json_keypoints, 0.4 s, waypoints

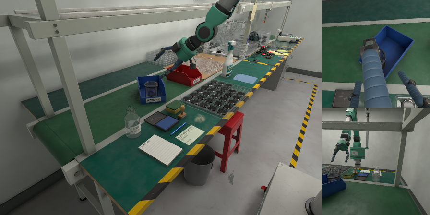R 928 223 204, 71 18 -68, 54 -76 37, 110. Camera 324 921 521, 56 -64 -52, -75 -66 -1
{"arm": {"points": [842.5, 201.5, 285.7, 892.7, 271.9, 180.2, 962.9, 173.5, 227.9]}}

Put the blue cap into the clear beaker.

{"done": true}
